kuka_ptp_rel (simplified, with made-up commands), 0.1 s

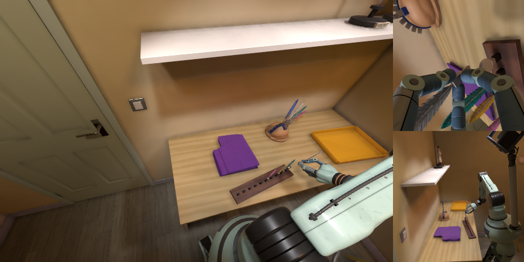R joints 92 62 99 -101 -64 -105, 161 -499 125, 83 -1 -55, -32 81 -49, 9, tips 0 -13 146, 10 6 145, -12 7 146. Torso joints 304. Base. Camera 42 179 834, 60 -26 -76, -40 -92 0

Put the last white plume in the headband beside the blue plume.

PTP_REL {A1 -1.91, A2 -0.30, A3 -1.67, A4 1.55, A5 1.18, A6 1.76}
GRIP(0.0)
SET_thumb({thumb_x 0.0, thumb_y 1.0, thumb_z -0.6})
SET_index({index_x -1.0, index_y -0.5, index_z -0.5})
SET_middle({middle_x 0.5, middle_y -0.5, middle_z -1.0})
